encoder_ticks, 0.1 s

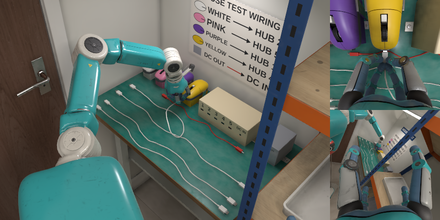R joints 41 64 16 128 125 -62 86, 337 -196 380, 20 97 -15, 97 -21 -9, 126, tips 0 -73 123, 72 0 123, 0 72 123, -72 0 123. L joints 106 94 -121 88 -77 56 -14, 475 582 57, 21 11 -97, 90 -41 15, 5, tips 0 12 122, 14 0 123, 0 -7 122, -7 0 122. Torso joints 333. Base. Camera 31 -413 1011, 26 68 -68, 93 -37 0
2515,2778,2230,3503,3475,1346,3030,126,0,-73,123,72,0,123,0,72,123,-72,0,123,3251,3116,666,3054,1172,2691,1884,5,0,12,122,14,0,123,0,-7,122,-7,0,122,333,0,0,2048

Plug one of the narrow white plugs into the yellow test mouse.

2518,2778,2226,3501,3473,1347,3030,126,0,-73,123,72,0,123,0,72,123,-72,0,123,3246,3109,667,3042,1177,2684,1879,0,0,-22,90,-29,0,73,0,34,68,34,0,69,333,0,0,2048
